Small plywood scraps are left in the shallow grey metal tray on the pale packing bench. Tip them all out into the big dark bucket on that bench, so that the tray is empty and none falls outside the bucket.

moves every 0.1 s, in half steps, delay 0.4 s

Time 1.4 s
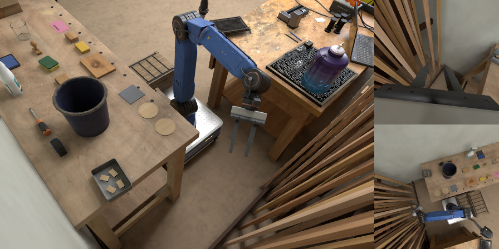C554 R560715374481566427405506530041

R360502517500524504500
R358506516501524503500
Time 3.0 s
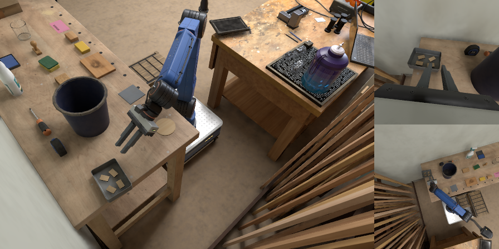C554 R447730382441566453438500579030

R497496501
hold
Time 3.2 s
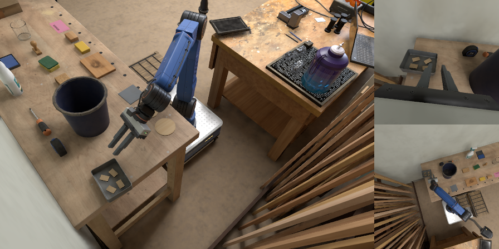C554 R441732381440566455439500579030

R501496503
hold
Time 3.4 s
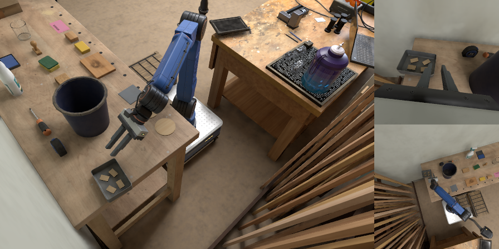C554 R439733381440566455439500580030

hold
hold
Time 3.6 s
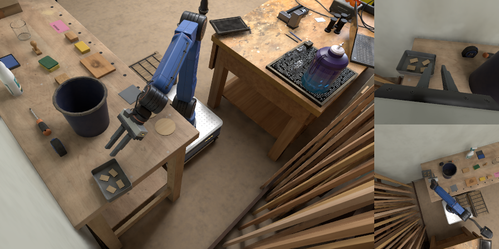C554 R439733381440566455440500580030

R500492504
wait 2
R501496503
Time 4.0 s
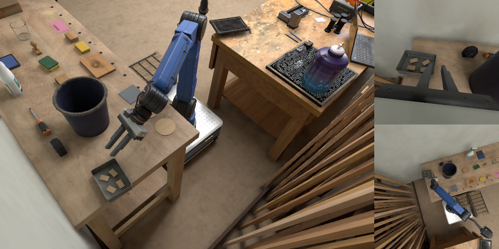C554 R439733381440566455440500580030

hold
hold
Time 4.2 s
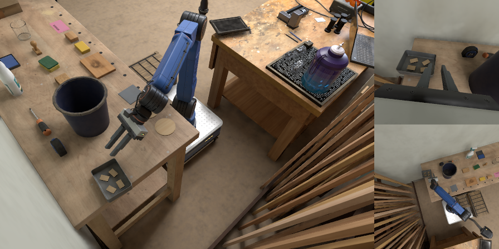C554 R439733381440566455440500580030

R496502500
R491514496
R482532487498502499500
R475546479
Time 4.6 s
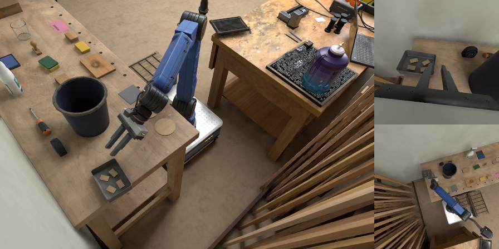C554 R439733381440566455440500580030

R471552477
R470548479
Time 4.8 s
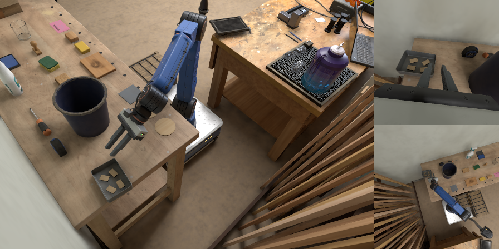C554 R438733381440566455440500580030

R475538483
R480532486
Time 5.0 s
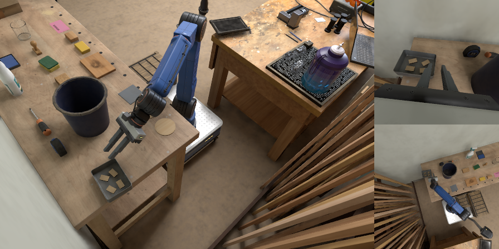C554 R436738379440566455440500580030

R487518491
R491508496
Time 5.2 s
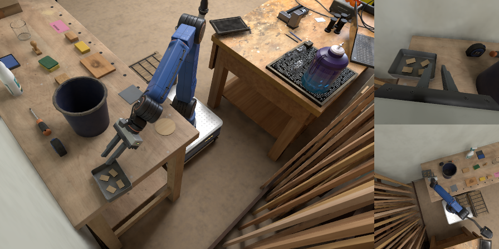C554 R433744376440566455440500580030

R496500500
hold
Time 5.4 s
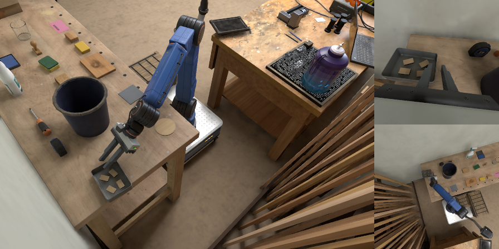C554 R431748374440566455440500580030

R501496503500500500470
hold
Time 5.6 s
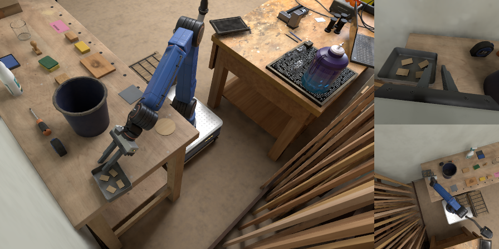C554 R429750373440566455440500580030

hold
hold
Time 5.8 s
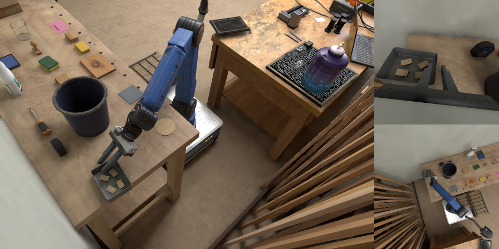C554 R429751373440566455440500580030

hold
hold
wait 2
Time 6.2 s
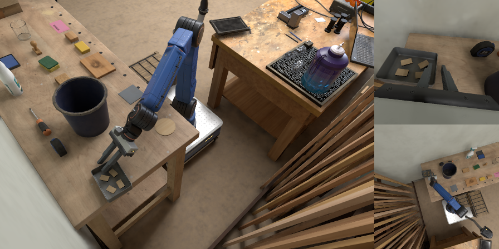C554 R429751373440566455440500580019

R500488504
R500476504
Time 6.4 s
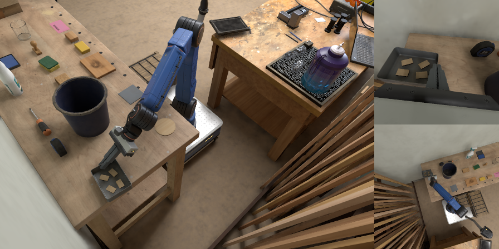C554 R429751373440566455440500580003

R500454504
R498434504
R498406508500502500500
R497382514500504500500
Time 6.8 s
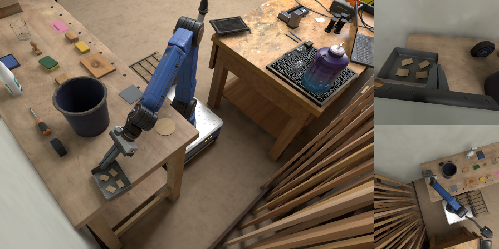C554 R429750373439566455440500580003

R494368526497510501500
R489366535497516501500
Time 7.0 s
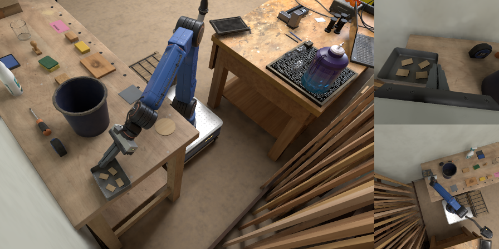C554 R429746373439566455440500580003

R485370548497522501500
R481376560500528500500
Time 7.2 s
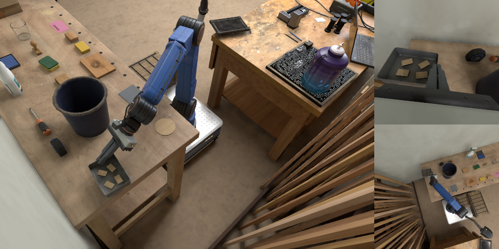C554 R429738373439566456441500580003

R480384577499532502500
R475394590499534502500
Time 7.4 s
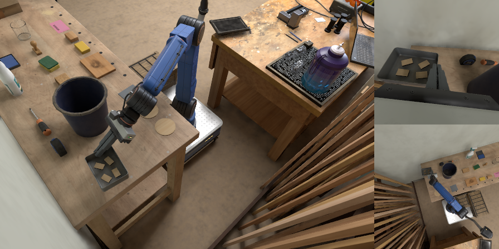C554 R428724375438566457443500582003

R471408608499534502500
R468424618500534500500
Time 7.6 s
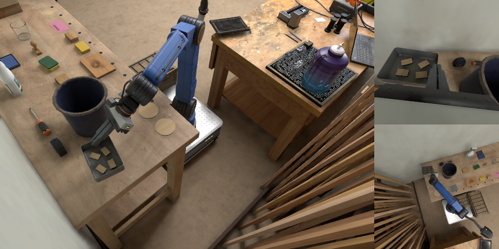C554 R427711380435566462449500586003

R467442629502534501500
R464458634505534503500
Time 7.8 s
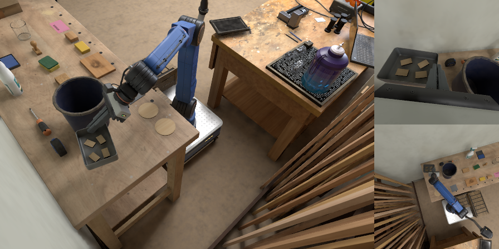C554 R425699387431566469459500591003

R464474640510534503500
R465484643514534503500
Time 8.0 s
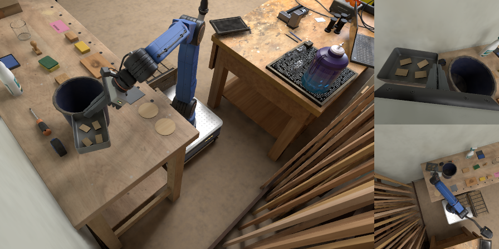C554 R422689398428566478470500595003

R466494644518530500500
R466500640518528500500
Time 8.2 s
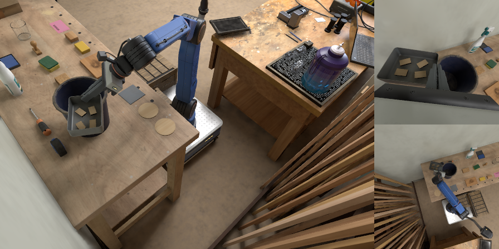C554 R419683411426566487482499598003

R471504626513520500500
R475508604509512500500
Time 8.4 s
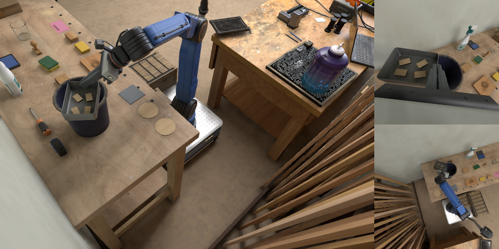C554 R415680425425566498494496600003

R483504570
R490502538
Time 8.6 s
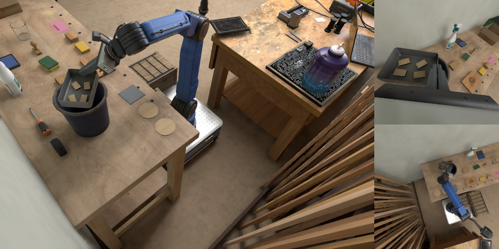C554 R411680440425566510504490599003

R495500515500502500500
hold
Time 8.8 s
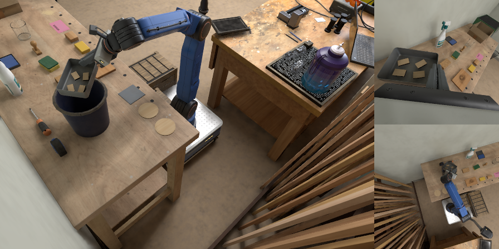C554 R408681453427565519512484598003

hold
hold
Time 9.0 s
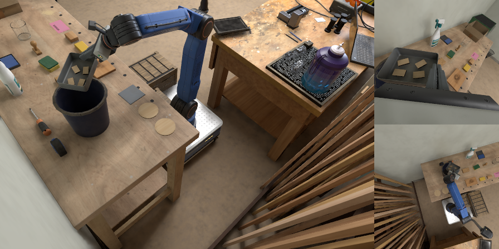C554 R406681461427565522514483598003

hold
hold
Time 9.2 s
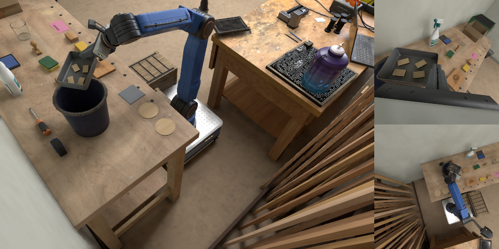C554 R406682463427565522514483597003

R500498504
hold
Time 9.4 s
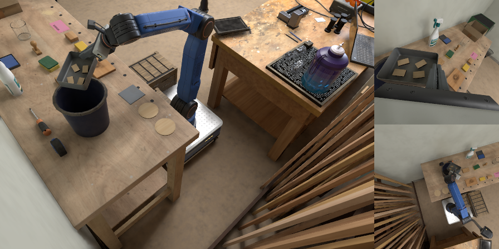C554 R406682463427565523515482597003

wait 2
R498490504507498499500
R495482502519494498500
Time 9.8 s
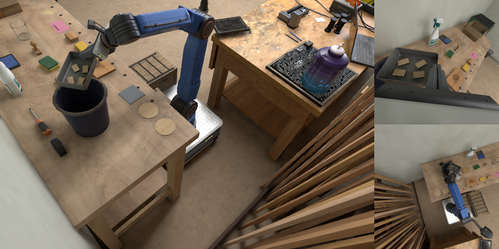C554 R406682463427565523515482597003

R490468497533492496500
R488454492547490496500
R486450484555488496500
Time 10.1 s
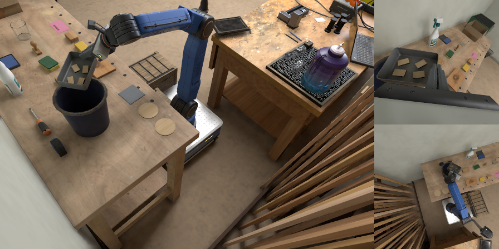C554 R406682463427565523515482597003

R486450479559486498500
R487456478561486499500
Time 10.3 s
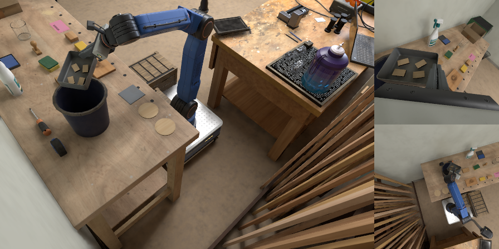C554 R405681463427564525512476596003

R488458474562486502500
R489464468561484503500
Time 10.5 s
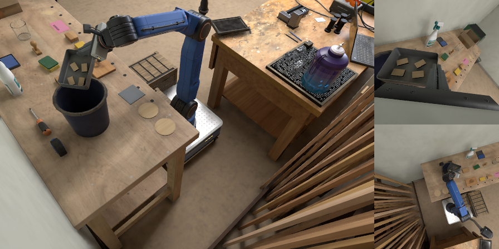C554 R404676462427560533508460591003

R492468462561484503500
R495474455562486506500
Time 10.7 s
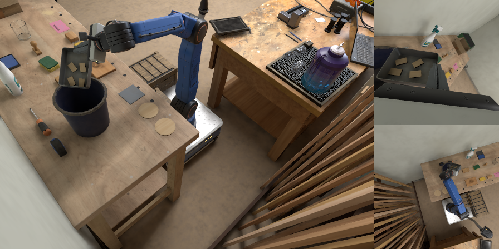C554 R402671459426553541503441581003

R499480448561486508500
R503488441558486509500
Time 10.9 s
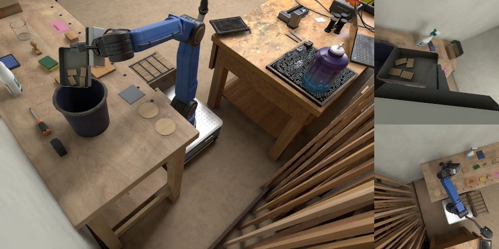C554 R401667457424543548499424565003

R505494440554486509500
R509498442548486511500
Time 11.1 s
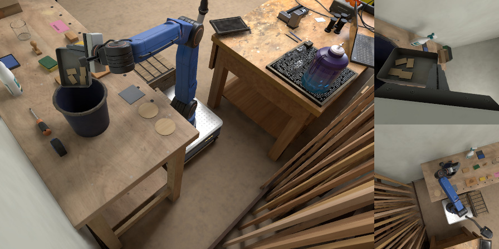C554 R400664452420531552496411546003

R512498445547488510500
R512500448542488510500
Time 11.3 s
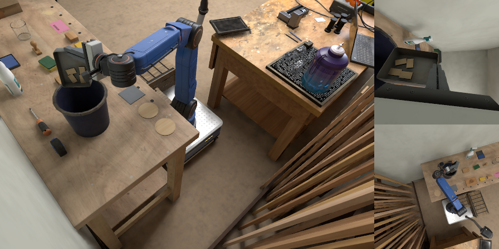C554 R400662447417516553497403525003

R514502449539488511500
R517504453539490511500
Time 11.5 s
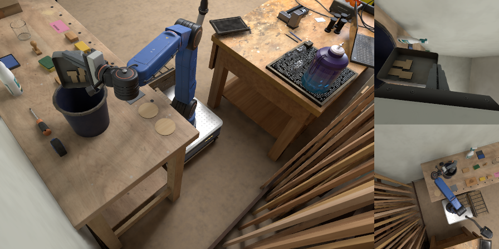C554 R400662440414503551499400504003

R518508455539490511500
R520512456538490512500
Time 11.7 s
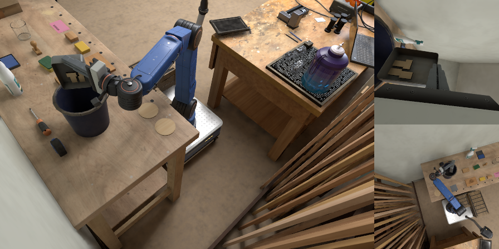C554 R401662434412491547503401487003

R520512461536490513500
R517508466530492511500
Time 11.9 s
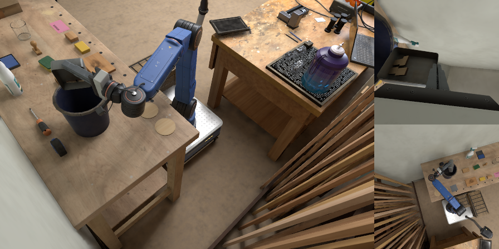C554 R403663428411481541508404473003

R513504473525494508500
R508500484517496506500
